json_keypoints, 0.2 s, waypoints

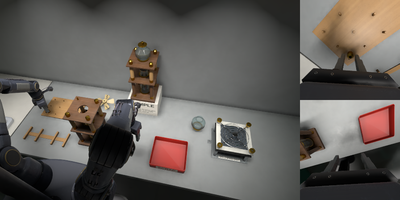R 328 -259 1051, 0 0 -100, -21 -98 0, 70. L 528 416 842, 0 0 -100, -71 -70 0, 32. Base. Camera -116 -468 1887, 63 15 -77, 21 -98 -2
{"right": {"points": [327.6, -258.5, 1171.2, 337.2, -214.6, 1051.2, 318.3, -302.6, 1051.3]}, "left": {"points": [528.1, 415.6, 962.3, 509.7, 397.8, 842.2, 546.6, 434.0, 842.3]}, "base": [0.0, 0.0, 0.000]}

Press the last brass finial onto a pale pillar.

{"left": {"points": [527.8, 415.2, 948.1, 509.5, 397.4, 828.0, 546.4, 433.7, 828.2]}}
